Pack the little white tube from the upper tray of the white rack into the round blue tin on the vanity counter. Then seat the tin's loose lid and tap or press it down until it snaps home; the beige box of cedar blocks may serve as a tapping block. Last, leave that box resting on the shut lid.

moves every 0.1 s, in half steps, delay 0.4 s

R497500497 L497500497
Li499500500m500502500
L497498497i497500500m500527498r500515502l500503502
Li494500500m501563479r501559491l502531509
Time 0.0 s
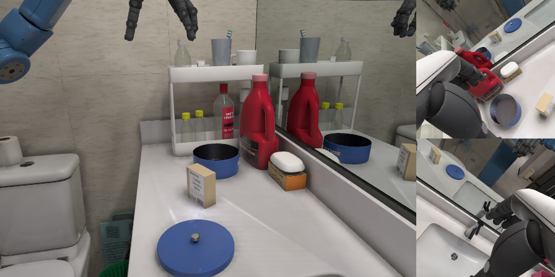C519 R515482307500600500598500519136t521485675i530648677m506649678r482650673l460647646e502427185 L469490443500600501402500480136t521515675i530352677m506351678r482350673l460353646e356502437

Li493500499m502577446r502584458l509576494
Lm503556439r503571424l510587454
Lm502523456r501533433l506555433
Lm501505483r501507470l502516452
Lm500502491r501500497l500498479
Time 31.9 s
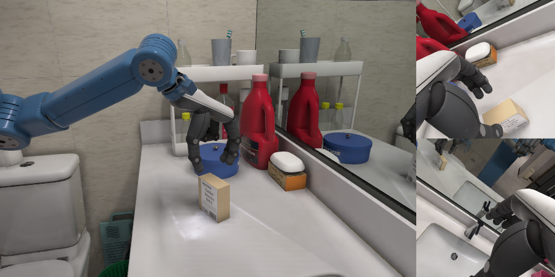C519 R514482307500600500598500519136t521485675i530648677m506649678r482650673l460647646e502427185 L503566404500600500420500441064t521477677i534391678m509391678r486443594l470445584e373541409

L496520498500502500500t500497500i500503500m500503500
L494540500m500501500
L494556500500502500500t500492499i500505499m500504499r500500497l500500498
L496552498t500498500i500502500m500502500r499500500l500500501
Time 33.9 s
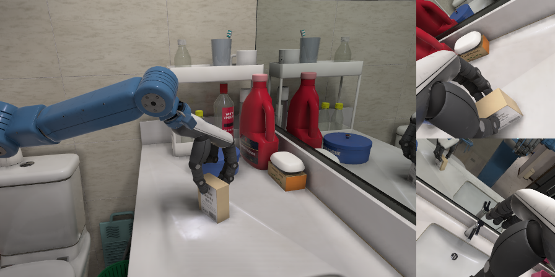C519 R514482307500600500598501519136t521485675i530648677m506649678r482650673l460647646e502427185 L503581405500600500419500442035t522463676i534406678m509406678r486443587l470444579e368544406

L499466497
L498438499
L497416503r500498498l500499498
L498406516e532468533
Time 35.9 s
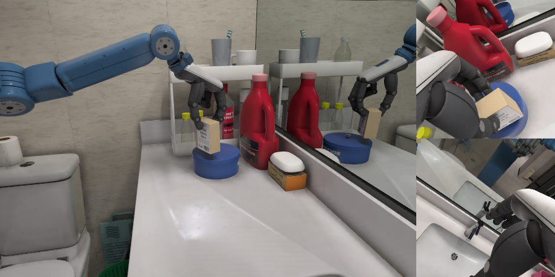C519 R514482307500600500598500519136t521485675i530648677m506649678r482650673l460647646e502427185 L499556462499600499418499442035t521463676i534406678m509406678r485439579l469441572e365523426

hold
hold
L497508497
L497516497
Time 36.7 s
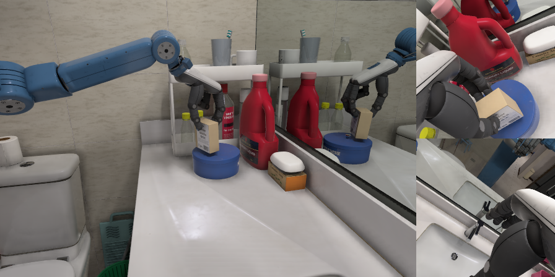C519 R514481307500600500598500519136t521485675i530648677m506649678r482650673l460647646e502427185 L498560468500600500419500442035t522463676i534406678m509406678r485439579l469441572e365522426

hold
hold
hold
Lt500493498i500504499m500503499
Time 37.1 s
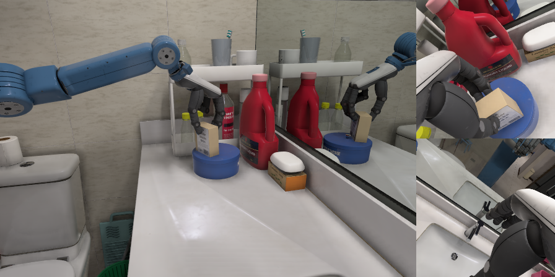C519 R514481307500600500598500519136t521485675i530648677m506649678r482650673l460647646e502427185 L498563468500600500419500442035t521463676i534406678m509406677r485439579l469441572e364523425

L497500497t500501500i500501500m500501500
Li500499500m500499500
L497498497
L497496497t501500500i500498500m500498500
L497492497t500501500
L497476497t500505500i500494500m500494500r500500501l500500501
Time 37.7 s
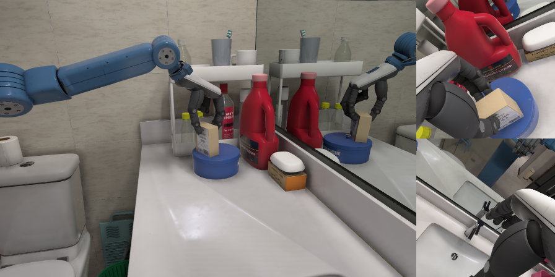C519 R514482307500600500598501519136t521485675i530648677m506649678r482650673l460647646e502427185 L498563468500600500419500442036t521464676i534406678m509406678r485439579l469441572e364523425

L497458497t500508500i500491500m500491500r500501502l500501502
L495434496t500510500i500489500m500489500r500503509l501503508
L489420491t500506500r500502506l501502505
L470418479r501504506l501502508
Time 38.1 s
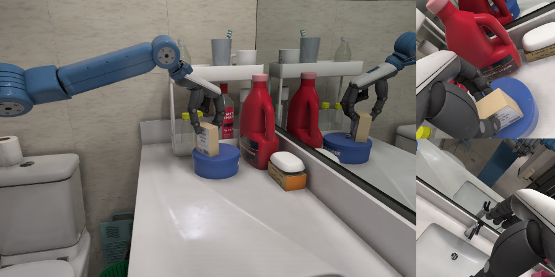C519 R514482307500600500598500519136t521485675i530648677m506649678r482650673l460647646e502427185 L498562468500600500419500442040t522465676i534404678m509404678r485439579l469441572e364523426

L450430464r500502505l501501506
L438444457
L438454457r500500503
L450466464r500499502
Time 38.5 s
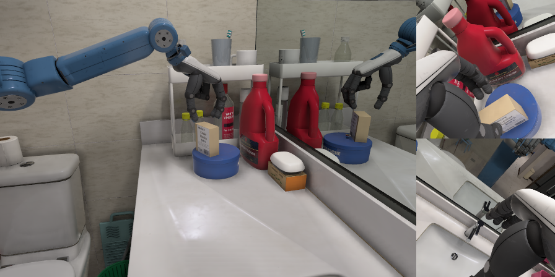C519 R514482307500600500598501519136t521485675i530648677m506649678r482650673l460647646e502427185 L497549467501600501419501442061t521475676i534392678m509392678r486442587l469443578e364519428

L463476474r500499502
L483490484r500499502
L492498493
hold
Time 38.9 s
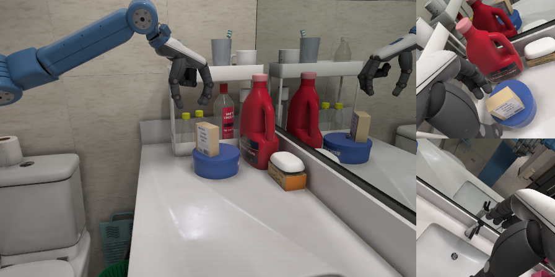C519 R514481306499600500598501519136t521485675i530648677m506649678r482650673l460647646e502427185 L486538459502600502419502442062t521475676i534392678m509392678r486444592l470445584e355517429

hold
hold
hold
hold
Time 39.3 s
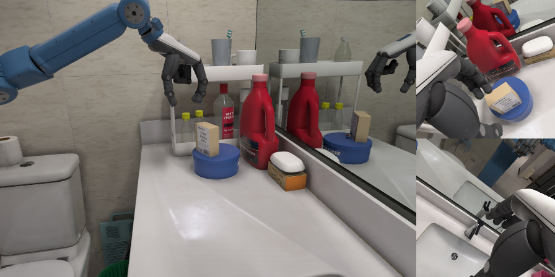C519 R515482307499600500598501519136t521485675i530648677m506649678r482650673l460647646e502427185 L483536457500600501419501442062t521475676i534392678m509392678r486443593l470444584e352516429

L497498497
L497498497
hold
hold
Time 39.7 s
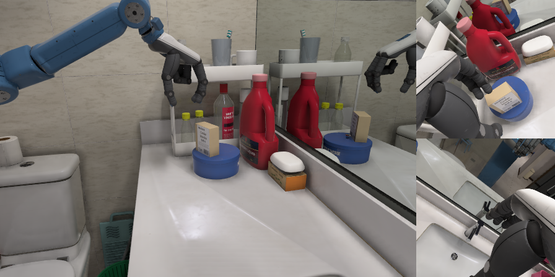C519 R514481307500600500598500519136t521485675i530648677m506649678r482650673l460647646e502427185 L482536457500600500419500442062t521475676i534392678m509392678r486443594l470444584e352516429

hold
hold
hold
hold
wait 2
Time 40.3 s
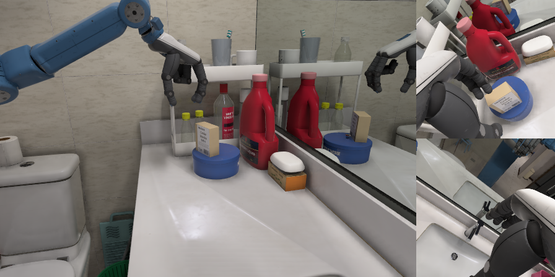C519 R514482307500600500598501519136t521485675i530648677m506649678r482650673l460647646e502427185 L482536457500600500419500442062t521475676i534392678m509392678r486443594l470444584e352516429

hold
hold
hold
hold
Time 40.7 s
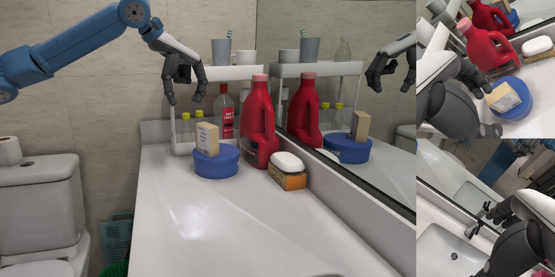C519 R514482307500600500598500519136t521485675i530648677m506649678r482650673l460647646e502427185 L482536457500600500419500442062t521475676i534392678m509392678r486443594l470444584e352516429

hold
hold
hold
hold
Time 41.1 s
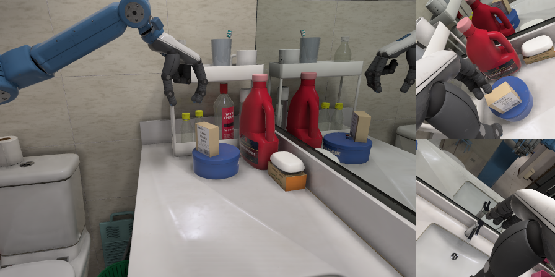C519 R514482307500600500598500519136t521485675i530648677m506649678r482650673l460647646e502427185 L482536457500600500419500442062t521475676i534392678m509392678r486443594l470444584e352516429

done
